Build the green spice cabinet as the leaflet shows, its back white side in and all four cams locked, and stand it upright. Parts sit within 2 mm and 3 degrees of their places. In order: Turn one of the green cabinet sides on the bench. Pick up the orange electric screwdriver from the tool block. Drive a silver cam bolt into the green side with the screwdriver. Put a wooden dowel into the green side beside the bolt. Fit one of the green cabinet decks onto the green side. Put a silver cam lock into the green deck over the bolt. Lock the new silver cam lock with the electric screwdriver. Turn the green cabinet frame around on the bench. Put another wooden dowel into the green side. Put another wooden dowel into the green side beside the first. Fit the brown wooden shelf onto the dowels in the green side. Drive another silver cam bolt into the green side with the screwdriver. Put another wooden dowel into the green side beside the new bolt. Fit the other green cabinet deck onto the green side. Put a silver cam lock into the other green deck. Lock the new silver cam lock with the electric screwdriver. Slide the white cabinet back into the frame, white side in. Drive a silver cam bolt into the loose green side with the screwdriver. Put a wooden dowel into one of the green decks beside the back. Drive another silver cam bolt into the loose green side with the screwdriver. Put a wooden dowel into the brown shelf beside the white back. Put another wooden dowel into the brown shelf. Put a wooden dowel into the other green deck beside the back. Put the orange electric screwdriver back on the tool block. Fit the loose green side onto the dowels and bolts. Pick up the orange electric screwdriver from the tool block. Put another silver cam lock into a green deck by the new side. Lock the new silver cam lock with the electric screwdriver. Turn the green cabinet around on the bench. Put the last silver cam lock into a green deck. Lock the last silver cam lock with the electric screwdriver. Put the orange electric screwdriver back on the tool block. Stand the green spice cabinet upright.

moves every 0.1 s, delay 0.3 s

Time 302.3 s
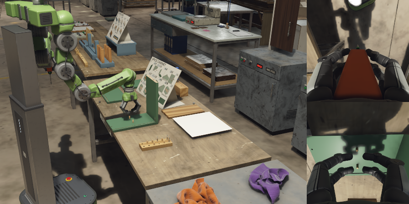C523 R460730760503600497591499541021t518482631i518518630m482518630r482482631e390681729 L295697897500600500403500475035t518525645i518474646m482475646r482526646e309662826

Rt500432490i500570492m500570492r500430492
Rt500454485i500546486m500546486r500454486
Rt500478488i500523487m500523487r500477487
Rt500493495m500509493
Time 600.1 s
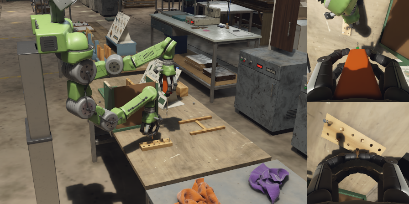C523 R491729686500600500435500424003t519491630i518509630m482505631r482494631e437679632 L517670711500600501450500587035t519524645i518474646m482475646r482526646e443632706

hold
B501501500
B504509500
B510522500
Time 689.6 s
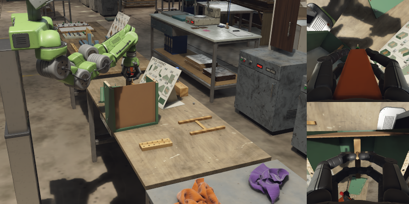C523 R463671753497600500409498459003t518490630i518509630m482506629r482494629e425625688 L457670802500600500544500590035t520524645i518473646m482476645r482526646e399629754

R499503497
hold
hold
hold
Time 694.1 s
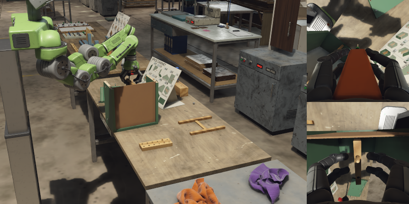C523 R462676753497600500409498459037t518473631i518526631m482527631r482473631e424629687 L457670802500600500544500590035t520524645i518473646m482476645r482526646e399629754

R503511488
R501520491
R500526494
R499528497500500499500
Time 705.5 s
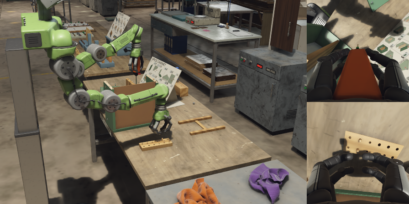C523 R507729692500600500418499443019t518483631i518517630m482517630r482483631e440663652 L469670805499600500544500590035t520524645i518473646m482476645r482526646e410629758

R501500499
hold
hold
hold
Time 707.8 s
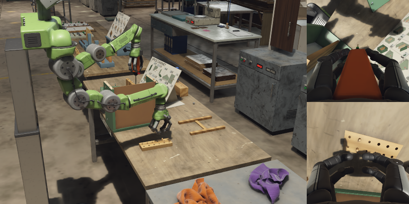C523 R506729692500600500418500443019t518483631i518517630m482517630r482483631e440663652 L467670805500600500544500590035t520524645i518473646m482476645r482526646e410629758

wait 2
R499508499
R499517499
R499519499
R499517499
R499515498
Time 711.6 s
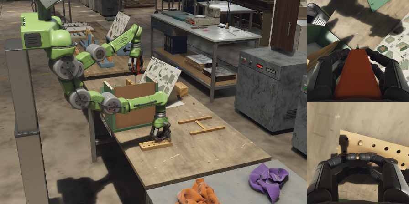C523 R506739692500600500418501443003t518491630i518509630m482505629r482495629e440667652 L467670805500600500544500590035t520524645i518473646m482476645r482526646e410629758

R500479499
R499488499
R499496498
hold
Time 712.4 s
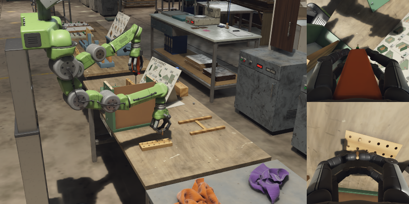C523 R507728692501600500418501443003t518491630i518509630m482505629r482495629e440664652 L467670805500600500544500590035t520524645i518473646m482476645r482526646e410629758

R491464517 L463510511500492500500
R489456522499501500500 L455512514500491500500
R488453524499502500500 L451513515500490500500
R488453524 L451514514500489500500
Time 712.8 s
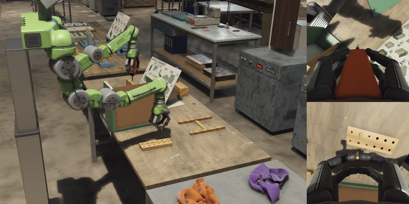C523 R505719696501600500417501444003t518491630i518509630m482505629r482495629e439661653 L460672808500600500538500593035t520524645i518473646m482476645r482526646e406631757

R488453525500501501500 L451514514500489501500
R487453526500501501500 L455513513500490501500
R486454526500502501500 L461511511500491501500
R484456527500502500500 L471508508500493501500
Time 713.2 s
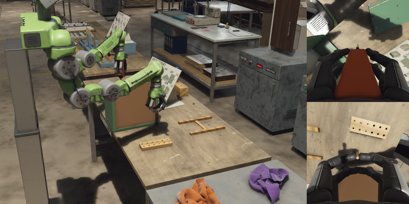C523 R500699707501600499416500445003t518491630i518509630m482505629r482495629e440652659 L439679815501600500523500597035t520524645i518473646m482476645r482526646e394639757

R482457529500502500500 L482503505501496500500
R480458530500502500500 L491501501
R479461531500502501500
R476466533500502501500 L499498498500500501500
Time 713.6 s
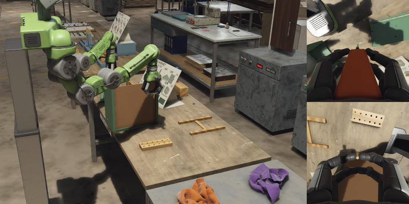C523 R494680720501600499415500448003t518491630i518509630m482505629r482495629e440639667 L424684820500600500511500599035t520524645i518473646m482476645r482526646e386643756

R473471536500503500500 L500497498
R470478538501503500500
R467484538501503500500
R464493538501503500500
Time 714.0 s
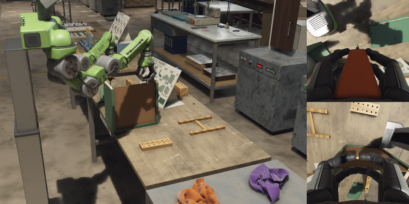C523 R484664735500600498413499451003t518491630i518509630m482505629r482495629e438625677 L422684820500600500510500599035t520524645i518473646m482476645r482526646e385644756

R463500538501503500500
R463507535501503500500
R465510532502503500500
R472510523502502500500
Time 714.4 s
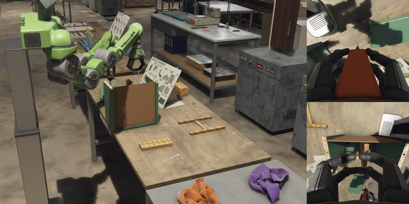C523 R470659753500600498411499455003t518491630i518509630m482505629r482495629e434619688 L422684820500600500510500599035t520524645i518473646m482476645r482526646e385644756

R482506514501502500500
R491503505
Ri500486491
hold
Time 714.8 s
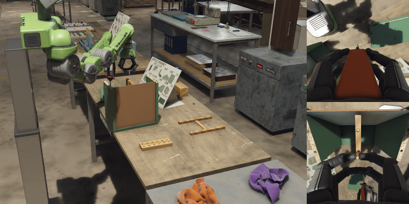C523 R456663767500600499409499459003t518491630i518509630m482505629r482495629e427621698 L422684820500600500510500599035t520524645i518473646m482476645r482526646e385644756

R499499497501500500500
hold
hold
hold
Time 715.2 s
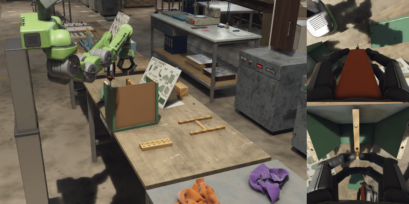C523 R455663768500600499409500459003t518491630i518509630m482505629r482495629e427621699 L423684820500600500510500599035t520524645i518473646m482476645r482526646e385644756

hold
L500498498
R500499496
hold
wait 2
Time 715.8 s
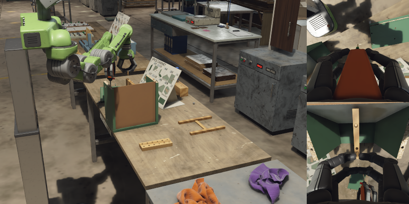C523 R455663768500600500409500459003t518491630i518509630m482505629r482495629e426622699 L423684820500600500510500599035t520524645i518473646m482476645r482526646e385644756

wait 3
R499503497
R499507497
R499510497500500501500
R500512498
R500511498500500501500
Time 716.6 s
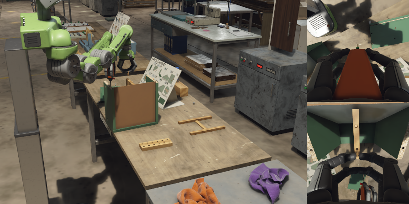C523 R455665767500600500409500459003t518491630i518509630m482505629r482495629e427622699 L423684820500600500510500599035t520524645i518473646m482476645r482526646e385644756

R499508498
R499503498
R499501497
hold
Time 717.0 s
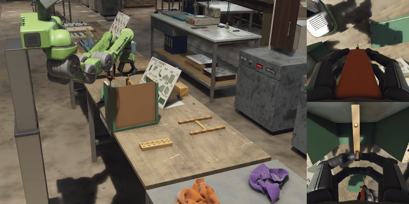C523 R456670768498600499409498459003t518491630i518509630m482505629r482495629e427625699 L423684820500600500510500599035t520524645i518473646m482476645r482526646e385644756

hold
hold
hold
Li499544477m499542477r499457477
Li499544477m499542477r499457477
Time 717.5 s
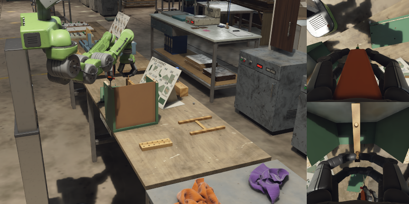C523 R456671768498600499409498459003t518491630i518509630m482505629r482495629e427626698 L423684820500600500510500599035t520524645i518473646m482476645r482526646e385644756

Li499544477m499542477r499457477
Li499544477m499542477r499457477
Li499544477m499542477r499457477
Li499544477m499542477r499457477
Li499544477m499542477r499457477
R498500498 Li499544477m499542477r499457477
R498501498 Li499544477m499542477r499457477
R499502498 Li499544477m499542477r499457477
R499502497 Li499544477m499542477r499457477
Li499544477m499542477r499457477
Li499544477m499542477r499457477
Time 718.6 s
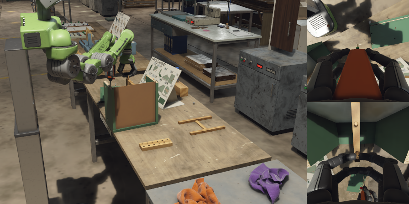C523 R456671768498600499409498459003t518491630i518509630m482505629r482495629e427627699 L423684820500600500510500599035t520524645i518473646m482476645r482526646e385644756

Li499544477m499542477r499457477
Li499544477m499542477r499457477
Li499544477m499542477r499457477
Li499544477m499542477r499457477
Li499544477m499542477r499457477
Li499544477m499542477r499457477
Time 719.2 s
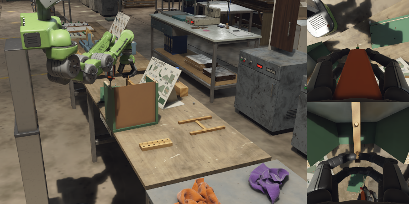C523 R456671768498600499409498459003t518491630i518509630m482505629r482495629e427627698 L423684820500600500510500599035t520524645i518473646m482476645r482526646e385644756

Li499544477m499542477r499457477
Li499544477m499542477r499457477
Li499544477m499542477r499457477
Li499544477m499542477r499457477
Li499544477m499542477r499457477
Li499544477m499542477r499457477
R499503498 Li499544477m499542477r499457477
R499504498 Li499544477m499542477r499457477
R498504497 Li499544477m499542477r499457477
Li499544477m499542477r499457477
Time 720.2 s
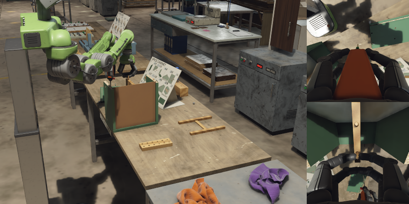C523 R456671768498600499409498459003t518491630i518509630m482505629r482495629e427627698 L423684820500600500510500599035t520524645i518473646m482476645r482526646e385644756

Li499544477m499542477r499457477
L500498499i499544477m499542477r499457477
Li499544477m499542477r499457477
Li499544477m499542477r499457477
Li499544477m499542477r499457477
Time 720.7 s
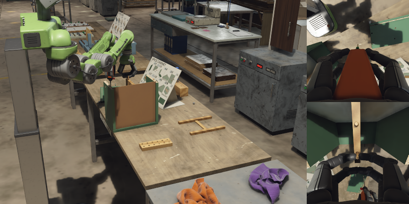C523 R456672768498600500409498459003t518490630i518509630m482505629r482495629e427627698 L423684820500600500510500599035t520524645i518473646m482476645r482526646e385644756

Li499544477m499542477r499457477
Li499544477m499542477r499457477
Li499544477m499542477r499457477
Li499544477m499542477r499457477
Li499544477m499542477r499457477
Li499544477m499542477r499457477
Rt500510494i500483489m500486491r500514491 Li499544477m499542477r499457477
R499505497t500514491i500478484m500481487r500519486 Li499544477m499542477r499457477
R499507497t500515491m500481486 Li499544477m499542477r499457477
R499509497i500477483r500520485 Li499544477m499542477r499457477
R498510497 Li499544477m499542477r499457477
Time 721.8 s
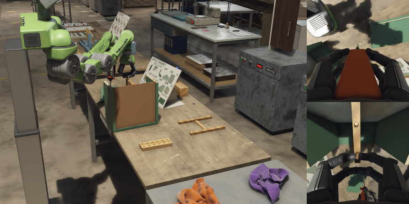C523 R456672768498600500409498459003t518490630i518509630m482505629r482495629e427627699 L423684820500600500510500599035t520524645i518473646m482476645r482526646e385644756

R498511497 Li499544477m499542477r499457477
R499513497 Li499544477m499542477r499457478
R499514498 Li499544477m499542477r499457478
R499514497t500515489i500477485 Li499544477m499542477r499457477
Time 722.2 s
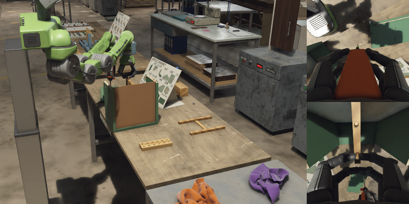C523 R456673768499600500409499459003t518490630i518509629m482505629r482495629e427628698 L423684820500600500510500599035t520524645i518473646m482476645r482526646e385644756

R498514497 Li499544477m499542477r499457477
Li499544477m499542477r499457477
Li499544477m499542477r499457478
Li499544477m499542477r499457478
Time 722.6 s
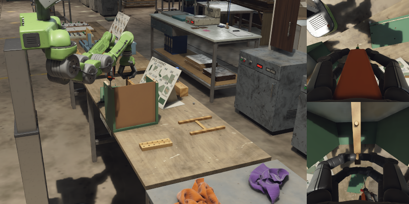C523 R456674768499600500409499459003t518490629i518509628m482505629r482495629e427628699 L423684820500600500510500599035t520524645i518473646m482476645r482526646e385644756

Li499544477m499542477r499457477
Li499544477m499542477r499457477
R498511497 Li499544477m499542477r499457477
R498508497 Li499544477m499542477r499457478
R499505497t500512494i500482490m500485490r500516489 Li499544477m499542477r499457478
R499505497t500504498i500493497m500494497r500506497 Li499544477m499542477r499457477
Rt500499500i500499500m500500501r500500501 Li499544477m499542477r499457477
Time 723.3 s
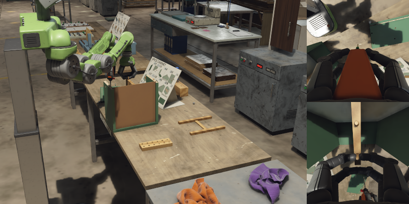C523 R456674768499600500409499459003t518490628i518509628m482505629r482495629e427629699 L423684820500600500510500599035t520524645i518473646m482476645r482526646e385644756

R498505497t500498500i500501500m500501500r500499500 Li499544477m499542477r499457478
Rt500498500i500502500m500502499r500498499 Li499544477m499542477r499457478
Rt500498500i500503500m500502499r500498499 Li499544477m499542477r499457478
Rt500494502i500506501m500507500r500493500 Li499544477m499542477r499457477
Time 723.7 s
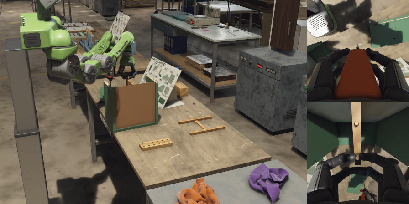C523 R456675768498600499409498459004t518490628i518509629m482506629r482494630e427629698 L423684820500600500510500599035t520524645i518473646m482476645r482526646e385644756

Rt500486503i500514501m500514501r500486501 Li499544477m499542477r499457477
Rt500480503i500517501m500516501r500484501 Li499544477m499542477r499457478
Rt500485502i500511501m500513501 Li499544477m499542477r499457478
Rt500497501i500504501 Li499544477m499542477r499457478
